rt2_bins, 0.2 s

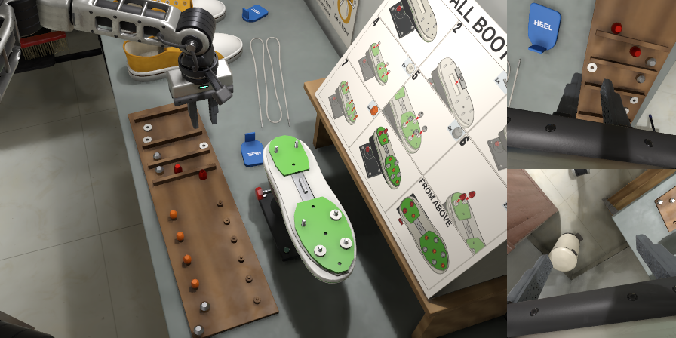R 321 -98 355, 0 0 -100, 0 100 0, 110. L 318 534 103, 0 0 -100, -91 -40 0, 26. Base. Camera 474 -176 873, -5 61 -79, 100 9 0

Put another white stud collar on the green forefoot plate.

0 128 128 128 128 128 128 0 123 133 103 128 128 130 195 128 128 128
